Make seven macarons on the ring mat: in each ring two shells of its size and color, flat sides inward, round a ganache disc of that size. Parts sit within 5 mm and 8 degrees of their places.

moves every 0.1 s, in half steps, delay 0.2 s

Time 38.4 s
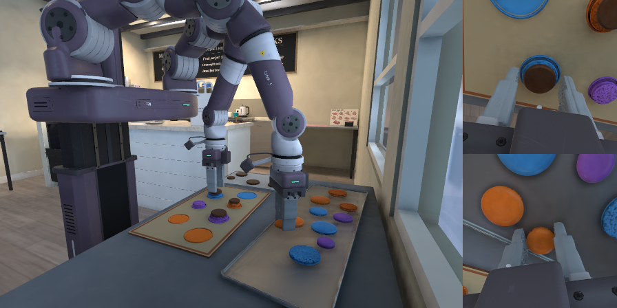C511 R530566378500600501514501401033e495450380 L489564436500600500463500407049e506444416

R455484561498498501500 L543486564
R446494575 L544494581
R440498580500500500500 L538498592502500499500
R438498581 L528502598
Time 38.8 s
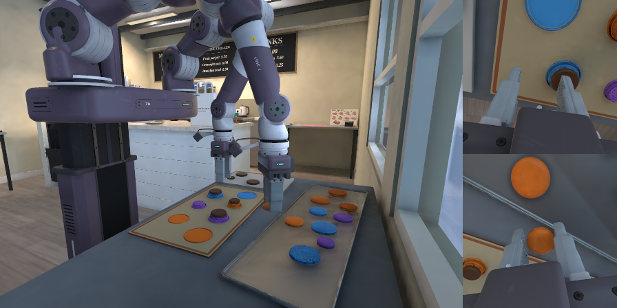C511 R522561387500600500515500401033e492441385 L496559446500600499463499407045e516438430

R435500581 L519504603
R438500578 L509508601
R443500572 L502512597
R455500558 L495512579
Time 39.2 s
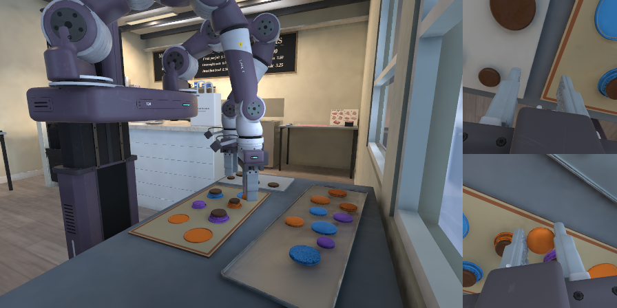C511 R510561404500600499515499401033e488437398 L502560467500600499463499407045e528439460

R468500539 L494510556
R482500522 L495506531
R490500506 L496502511
hold
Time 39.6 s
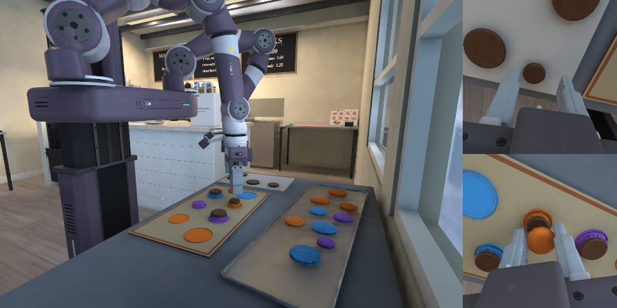C511 R502561415500600499515499401033e484436408 L502563482500600499463500407045e528442487

hold
hold
R500514500 L497518503
R503530500 L497536503
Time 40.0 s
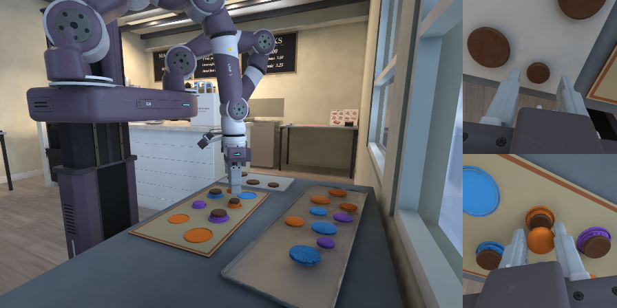C511 R502561415500600500515500401033e484436408 L502563483500600500463500407045e528442489

R504530499 L497534503
R502518499 L498522501
R499506498
R497500500
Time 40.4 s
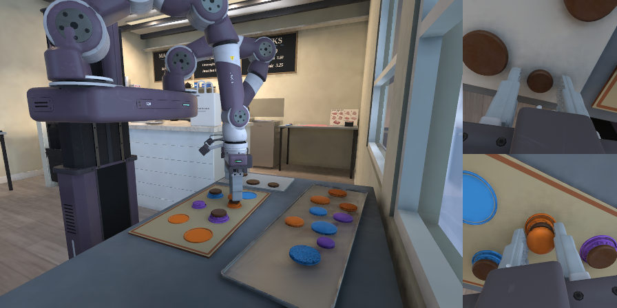C511 R503566415500600500515500401033e485440409 L501569484500600500463500407045e529448490

hold
R499500498500500500511 L499498498500500500481
hold
R499498498
